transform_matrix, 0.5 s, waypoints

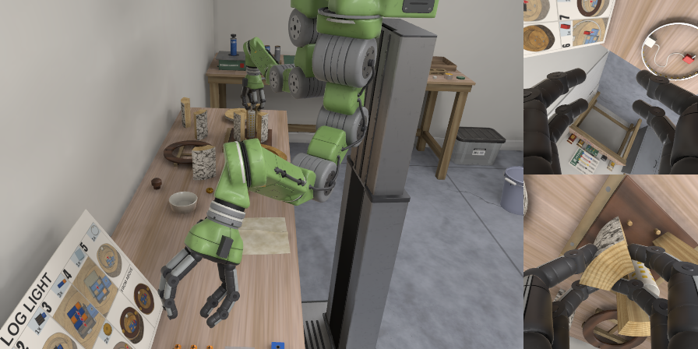R 225 -642 142, 1 0 -100, -54 84 -1, 27, tips 20 -20 145, 18 23 145, -18 5 140, -18 -15 144. L 407 619 253, 36 46 -81, -87 -14 -47, 51, tips 18 33 147, 18 -33 147, -18 -33 147, -18 33 147. Base. Camera 348 1126 779, -9 -87 -48, -100 8 3
right matrix: -0.840 -0.542 0.014 0.225 -0.542 0.840 0.000 -0.642 -0.012 -0.007 -1.000 0.142; gripper: 0.027; thumb: 0.020 -0.020 0.145; index: 0.018 0.023 0.145; middle: -0.018 0.005 0.140; ring: -0.018 -0.015 0.144
left matrix: 0.336 -0.870 0.362 0.407 -0.874 -0.144 0.465 0.619 -0.352 -0.472 -0.808 0.253; gripper: 0.051; thumb: 0.018 0.033 0.147; index: 0.018 -0.033 0.147; middle: -0.018 -0.033 0.147; ring: -0.018 0.033 0.147
base: 0.000 0.000 0.000

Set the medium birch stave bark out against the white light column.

right matrix: -0.840 -0.542 0.013 0.225 -0.542 0.840 -0.001 -0.642 -0.011 -0.008 -1.000 0.135; gripper: 0.012; thumb: 0.018 0.005 0.133; index: 0.021 -0.018 0.121; middle: -0.015 -0.014 0.126; ring: -0.015 0.008 0.133
left matrix: 0.336 -0.870 0.362 0.407 -0.874 -0.144 0.464 0.619 -0.352 -0.472 -0.808 0.252
